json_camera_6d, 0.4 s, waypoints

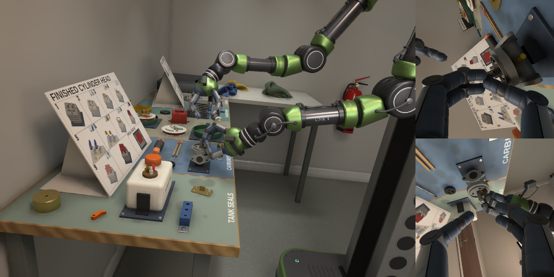R -7 -85 997, -1 90 -44, 99 -6 -14, 33, tips 0 -26 145, 12 25 147, -12 24 147. L -13 5 943, -83 -5 55, -20 96 -21, 0, tips 0 6 129, 12 -6 131, -12 -6 130. Base. Camera 426, 9 -94 -34
{"right": {"position": [-0.007, -0.085, 0.997], "rotation": [0.154, 0.440, 0.885, 0.988, -0.061, -0.141], "gripper": 0.033, "thumb": [0.000, -0.026, 0.145], "index": [0.012, 0.025, 0.147], "middle": [-0.012, 0.024, 0.147]}, "left": {"position": [-0.013, 0.005, 0.943], "rotation": [0.518, 0.283, 0.807, -0.196, 0.958, -0.210], "gripper": 0.000, "thumb": [0.000, 0.006, 0.129], "index": [0.012, -0.006, 0.131], "middle": [-0.012, -0.006, 0.130]}, "base": [0.000, 0.000, 0.000]}

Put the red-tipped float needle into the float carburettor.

{"right": {"position": [-0.007, -0.085, 0.997], "rotation": [0.154, 0.440, 0.885, 0.988, -0.061, -0.141], "gripper": 0.033, "thumb": [0.000, -0.026, 0.145], "index": [0.012, 0.025, 0.147], "middle": [-0.012, 0.024, 0.147]}, "left": {"position": [-0.013, 0.005, 0.943], "rotation": [0.518, 0.283, 0.807, -0.196, 0.958, -0.210], "gripper": 0.005, "thumb": [0.000, 0.013, 0.130], "index": [0.012, -0.010, 0.131], "middle": [-0.012, -0.009, 0.130]}, "base": [0.000, 0.000, 0.000]}
